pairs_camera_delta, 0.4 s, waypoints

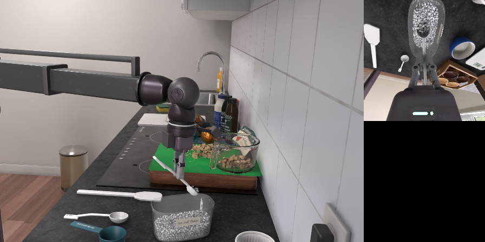R -8 126 834, -6 97 22, 43 23 -88, 5. Camera 1401, 3 -97 -25

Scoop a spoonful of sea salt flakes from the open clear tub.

position x=+6 y=-9 z=-1 rotation rx=-7.3 ry=-9.2 rz=+12.6 grip=-5
